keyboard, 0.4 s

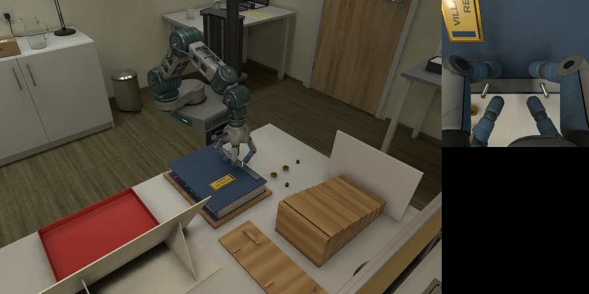R 50 765 965, 0 100 0, 13 0 99, 57, tips 0 -38 157, 38 0 157, 0 38 157, -38 0 158. Base. Camera 1597, 0 59 81, 100 1 0

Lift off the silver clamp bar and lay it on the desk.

> x33 thumb 0 12 0 index -13 0 0 middle 0 -6 0 ring 1 0 0
